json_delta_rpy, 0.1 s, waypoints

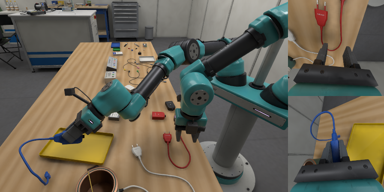R 1020 -134 929, 85 -8 -53, -29 -90 -33, 20. L 686 59 886, 0 0 -100, -77 63 0, 45. Camera 1054 299 1324, -50 -67 -55, -81 59 2

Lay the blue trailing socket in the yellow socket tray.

{"right": {"position": {"x": 4.2, "y": -19.1, "z": -56.3}, "rotation": {"roll": -0.5, "pitch": 0.0, "yaw": 0.4}, "grip": 0.00}, "left": {"position": {"x": 0.5, "y": -0.3, "z": -0.1}, "rotation": {"roll": 0.0, "pitch": -0.1, "yaw": 0.3}}}
